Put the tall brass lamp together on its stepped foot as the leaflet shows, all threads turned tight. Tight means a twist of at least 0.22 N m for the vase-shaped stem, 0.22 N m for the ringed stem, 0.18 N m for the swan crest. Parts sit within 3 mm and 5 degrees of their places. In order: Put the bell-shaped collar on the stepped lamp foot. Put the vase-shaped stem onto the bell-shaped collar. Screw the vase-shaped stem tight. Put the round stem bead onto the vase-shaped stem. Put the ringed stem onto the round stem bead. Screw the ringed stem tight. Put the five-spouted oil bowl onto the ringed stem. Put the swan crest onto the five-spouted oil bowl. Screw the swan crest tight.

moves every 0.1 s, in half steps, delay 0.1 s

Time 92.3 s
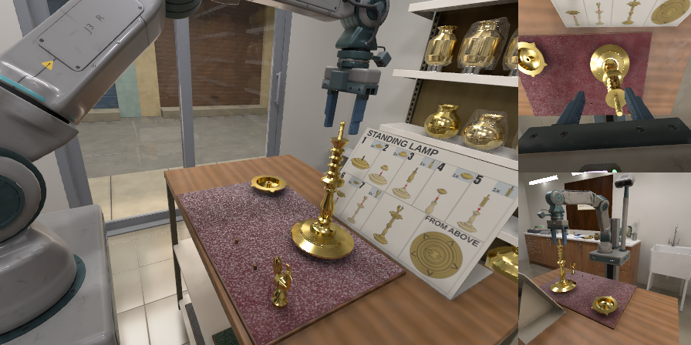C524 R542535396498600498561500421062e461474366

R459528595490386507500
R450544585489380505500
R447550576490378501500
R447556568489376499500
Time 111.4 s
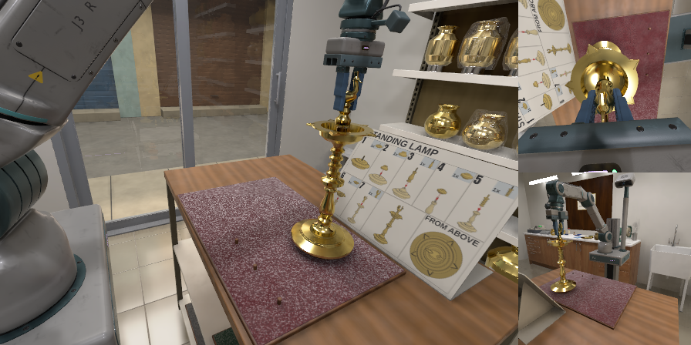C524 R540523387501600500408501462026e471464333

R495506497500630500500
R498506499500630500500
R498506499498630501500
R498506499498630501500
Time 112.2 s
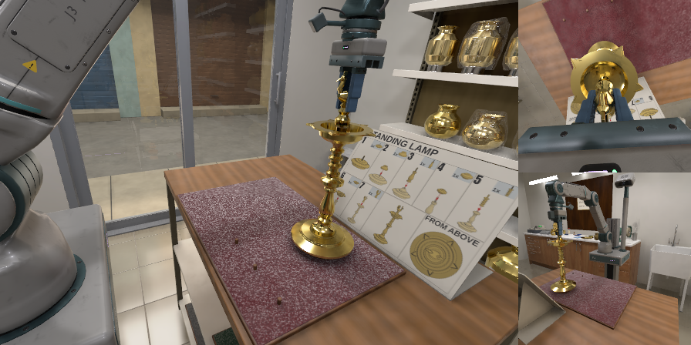C524 R540523387501600500482500598026e466463340

R496506499498630501500
R495506497498630501500
R494506500498630501500
R494506500498630501500e491500513
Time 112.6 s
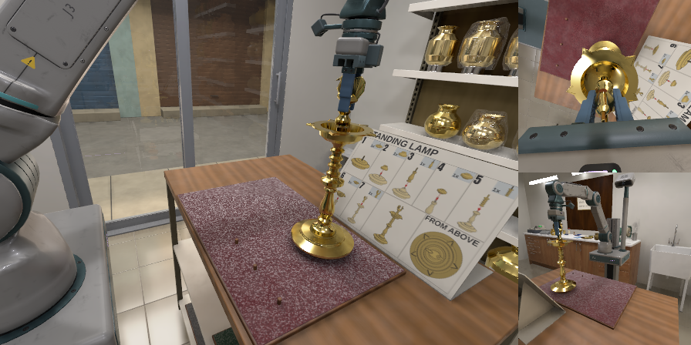C524 R541523387500600500565500576026e464463344

R494506500500630500500
R494506500500630500500
R494506502500630500500
R496506501500630500500
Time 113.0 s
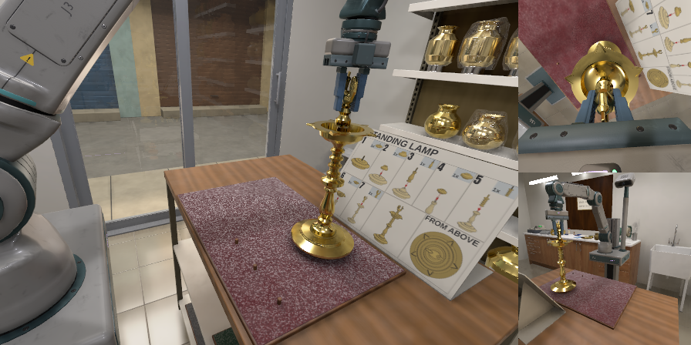C524 R540523386500600500600500497026e462463346

R496506501498622501500
R496506501498588501500
R496508501498548501540
R496508501500518500540
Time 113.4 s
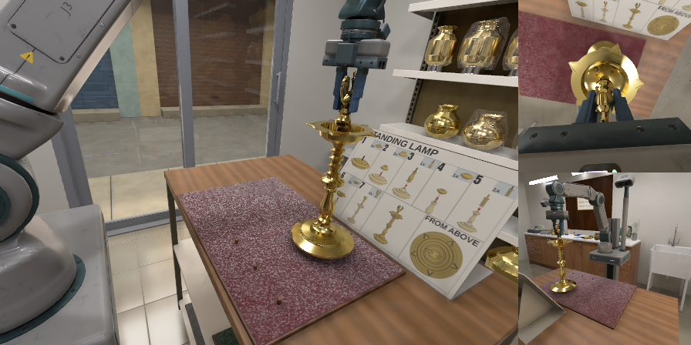C524 R540523387500600500569500427026e460463350

R498506501500506500540
R499500498500502500516
hold
hold
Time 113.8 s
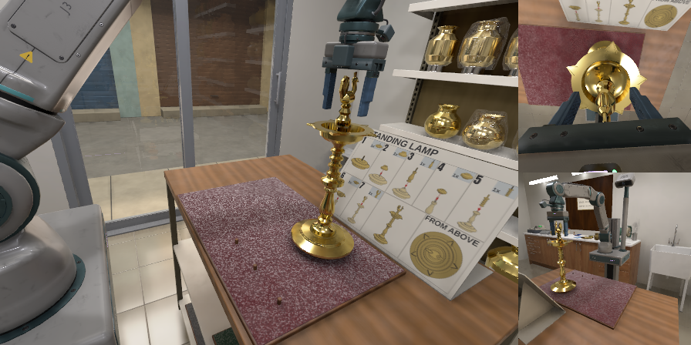C524 R540524387500600500562500422078e460463351

R500500500500492500500
R500496500500450500500
R500492500500404500500
R500494500500376500500
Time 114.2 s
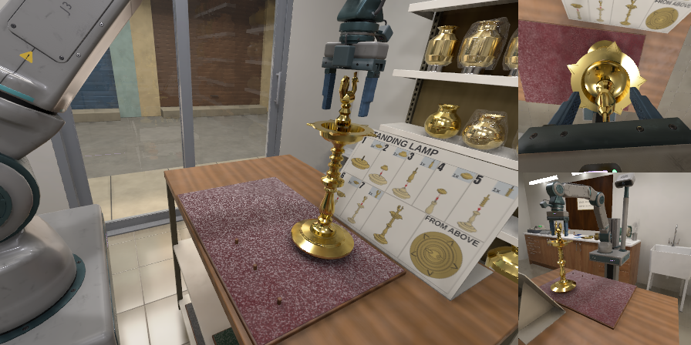C524 R540524387500600500571500430078e460463350

R500498500500370500500
R502500499498370501500
R500500500498370501500
R500500500501370502500
